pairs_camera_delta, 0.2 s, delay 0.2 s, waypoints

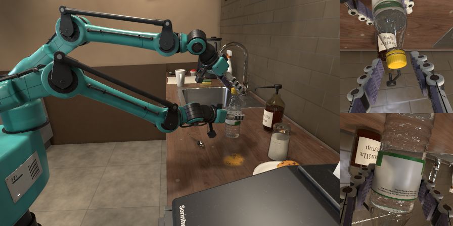R 276 8 905, 76 2 64, -62 -26 74, 62. L 259 -104 852, 65 54 53, -43 -31 85, 45. Camera 447, -4 -93 -36

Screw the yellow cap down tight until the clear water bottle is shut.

R: position x=+0 y=+0 z=+1 rotation rx=-0.2 ry=+0.1 rz=+0.2 grip=-10 | L: position x=+0 y=-2 z=-3 rotation rx=+0.1 ry=-12.0 rz=-5.8
